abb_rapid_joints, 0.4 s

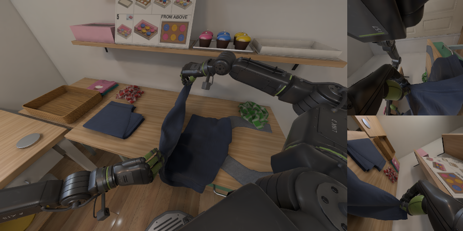R joints 101 73 -90 103 80 -40 -11, 573 -338 1112, 50 -13 -86, 70 64 31, 0, tips 16 40 125, 21 53 126, 4 52 126, -13 47 122, -27 49 110. L joints 86 43 -115 133 -112 -14 126, 287 -74 1015, 43 -81 -40, 70 58 -42, 0, tips 15 -39 125, 21 -53 126, 4 -50 125, -13 -47 122, -27 -49 109. Torso joints 427. Base. Head -26 43. Camera 97 -37 1402, 66 -32 -68, -43 -90 0
T_ROB_R: MoveAbsJ [100.8,73.4,-90.2,103.3,79.8,-40.3,-10.6], vmax, fine, tool0;
T_ROB_R: g_MoveTo 0.0;
T_ROB_R: Set_thumb [15.9,40.3,125.0];
T_ROB_R: Set_index [20.8,52.7,126.2];
T_ROB_R: Set_middle [4.3,51.9,126.0];
T_ROB_R: Set_ring [-12.7,46.8,121.9];
T_ROB_R: Set_little [-27.2,48.5,109.6];
T_ROB_L: MoveAbsJ [85.8,42.6,-115.1,132.6,-112.5,-14.3,125.6], vmax, fine, tool0;
T_ROB_L: g_MoveTo 0.0;
T_ROB_L: Set_thumb [15.2,-39.2,125.2];
T_ROB_L: Set_index [20.9,-52.8,126.3];
T_ROB_L: Set_middle [4.3,-50.0,125.1];
T_ROB_L: Set_ring [-12.5,-47.0,122.0];
T_ROB_L: Set_little [-27.5,-49.0,109.3];
Set_torso [427.3];
Set_base [0.0,0.0,0.0];
Set_head [-25.8,43.1];

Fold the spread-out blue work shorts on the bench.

T_ROB_R: MoveAbsJ [100.8,77.1,-89.3,105.0,82.2,-40.0,-13.6], vmax, fine, tool0;
T_ROB_R: Set_thumb [19.5,76.5,105.7];
T_ROB_R: Set_index [19.2,31.2,116.1];
T_ROB_R: Set_middle [4.8,42.1,120.9];
T_ROB_R: Set_ring [-12.6,47.5,121.8];
T_ROB_L: MoveAbsJ [86.8,40.7,-114.5,133.1,-112.7,-12.3,124.6], vmax, fine, tool0;
T_ROB_L: Set_thumb [19.8,-75.9,106.2];
T_ROB_L: Set_index [19.1,-29.7,116.3];
T_ROB_L: Set_middle [4.8,-41.3,120.3];
T_ROB_L: Set_little [-27.5,-49.7,109.3];
Set_base [0.1,0.0,0.0];
Set_head [-25.7,43.1];
